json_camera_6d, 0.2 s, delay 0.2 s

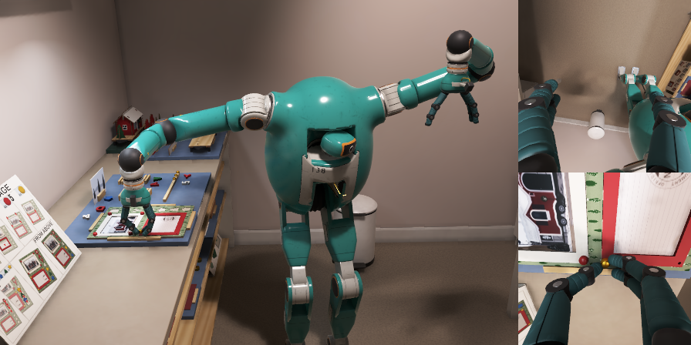R -374 181 1535, 2 93 36, 100 -4 5, 9, tips 0 -11 145, 12 13 145, -12 17 146. L 601 -165 1531, 3 93 35, -99 8 -11, 126, tips 0 75 145, 12 -74 147, -12 -74 147. Base. Camera 745, -3 -93 -35
{"right": {"position": [-0.374, 0.181, 1.535], "rotation": [-0.062, -0.353, 0.933, 0.998, -0.042, 0.050], "gripper": 0.009, "thumb": [0.000, -0.011, 0.145], "index": [0.012, 0.013, 0.145], "middle": [-0.012, 0.017, 0.146]}, "left": {"position": [0.601, -0.165, 1.531], "rotation": [0.134, 0.348, -0.928, -0.990, 0.080, -0.113], "gripper": 0.126, "thumb": [0.000, 0.075, 0.145], "index": [0.012, -0.074, 0.147], "middle": [-0.012, -0.074, 0.147]}, "base": [0.000, 0.000, 0.000]}

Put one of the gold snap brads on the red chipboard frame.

{"right": {"position": [-0.374, 0.181, 1.535], "rotation": [-0.062, -0.353, 0.933, 0.998, -0.043, 0.050], "gripper": 0.014, "thumb": [0.000, -0.014, 0.145], "index": [0.012, 0.017, 0.146], "middle": [-0.012, 0.020, 0.146]}, "left": {"position": [0.601, -0.165, 1.531], "rotation": [0.134, 0.348, -0.928, -0.990, 0.080, -0.113], "gripper": 0.126, "thumb": [0.000, 0.075, 0.145], "index": [0.012, -0.074, 0.147], "middle": [-0.012, -0.074, 0.147]}, "base": [0.000, 0.000, 0.000]}
